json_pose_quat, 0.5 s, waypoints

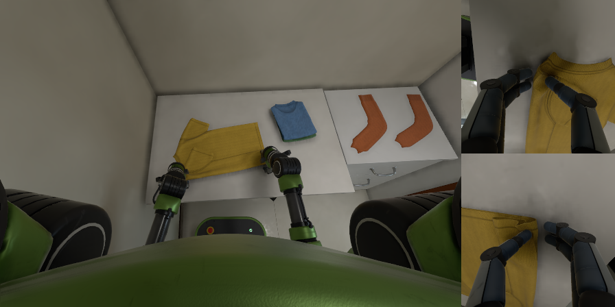R 416 -162 805, 14 3 -99, -92 -36 -14, 19, tips 0 -19 146, 12 17 147, -12 18 147. L 345 210 804, 12 2 -99, 97 23 12, 20, tips 0 20 146, 12 -17 146, -12 -18 146. Base. Camera 90 0 1657, 41 0 -91, 0 -100 0
{"right": {"position": [0.416, -0.162, 0.805], "rotation": [0.050, -0.823, 0.564, -0.050], "gripper": 0.019, "thumb": [0.000, -0.019, 0.146], "index": [0.012, 0.017, 0.147], "middle": [-0.012, 0.018, 0.147]}, "left": {"position": [0.345, 0.210, 0.804], "rotation": [0.040, 0.621, 0.782, 0.045], "gripper": 0.020, "thumb": [0.000, 0.020, 0.146], "index": [0.012, -0.017, 0.146], "middle": [-0.012, -0.018, 0.146]}, "base": [0.000, 0.000, 0.000]}

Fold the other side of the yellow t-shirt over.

{"right": {"position": [0.410, -0.164, 0.805], "rotation": [0.032, -0.824, 0.565, -0.030], "gripper": 0.029, "thumb": [0.000, -0.023, 0.145], "index": [0.012, 0.022, 0.147], "middle": [-0.012, 0.023, 0.147]}, "left": {"position": [0.339, 0.210, 0.802], "rotation": [0.026, 0.621, 0.783, 0.028], "gripper": 0.028, "thumb": [0.000, 0.023, 0.146], "index": [0.012, -0.022, 0.146], "middle": [-0.012, -0.022, 0.146]}}
